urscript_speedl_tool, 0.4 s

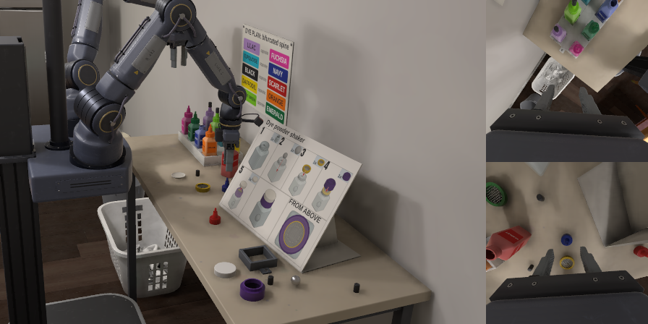R -10 650 1679, -1 100 -1, 13 -1 -99, 52. L -224 450 2213, -1 100 0, -55 -1 -83, 49. Base. Camera 1582, 2 36 93, 100 -6 0

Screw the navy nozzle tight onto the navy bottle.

speedl(in_tool([-0.001, 0.000, 0.030, 0.00, 0.00, 0.00]), a=5) # right
rq_move(135) # right
speedl(in_tool([-0.029, -0.011, -0.042, 0.01, -0.02, -0.76]), a=5) # left
rq_move(142) # left
set_base([0.000, 0.000, 0.000])
